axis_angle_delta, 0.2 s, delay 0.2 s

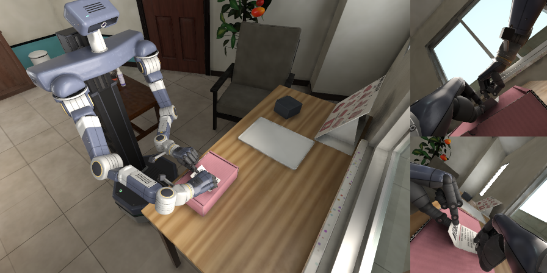R 666 -104 867, 15 49 -86, 24 82 51, 0, tips 21 45 80, 17 50 125, 6 44 74, -10 40 66, -22 39 60. L 587 -88 880, 86 -9 -50, -50 6 -86, 0, tips 16 -39 124, 17 -51 125, 6 -44 67, -10 -42 59, -21 -41 54. Base. Camera 935 -513 1621, -41 59 -70, 83 55 -2

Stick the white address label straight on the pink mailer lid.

right position: -1.0 0.3 1.3; rotation: -0.88 0.47 -0.03 0.7; thumb: 0.0 0.0 0.0; index: 0.0 -0.3 0.0; middle: 0.0 0.0 0.0; ring: 0.0 0.0 0.0; little: 0.0 0.0 0.0
left position: 0.0 0.0 0.1; rotation: 0.02 -0.11 -0.99 0.1; thumb: 0.2 -0.5 -0.1; index: 0.1 0.5 -0.2; middle: 0.0 0.0 0.0; ring: 0.0 0.0 0.0; little: 0.0 0.0 0.0
base: 0.0 0.0 0.0
